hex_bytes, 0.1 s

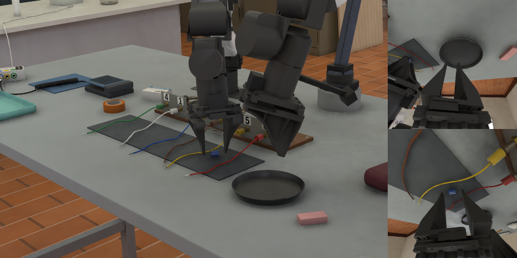R 21 452 1170, 5 98 -20, 99 -3 14, 40. L 134 403 1033, -33 94 0, 10 3 -99, 22. Camera 1293, -1 33 94, 100 4 0

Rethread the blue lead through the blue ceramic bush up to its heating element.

7AF7FA76A8197D4862425800800800800800800B5A
